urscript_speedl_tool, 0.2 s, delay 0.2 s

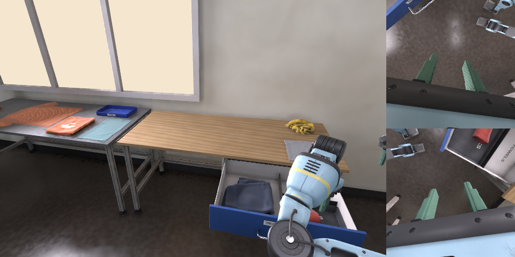R 788 556 743, 0 100 0, -41 0 91, 51. L 389 558 559, 0 100 -1, 52 0 -86, 49. Base. Camera 1031, -1 44 90, 100 3 0

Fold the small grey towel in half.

speedl(in_tool([0.000, 0.000, 0.000, 0.00, 0.00, 0.00]), a=5) # right
rq_move(137) # right
speedl(in_tool([0.000, 0.000, 0.000, 0.00, 0.00, 0.00]), a=5) # left
rq_move(141) # left
set_base([-0.004, -0.060, 0.06])
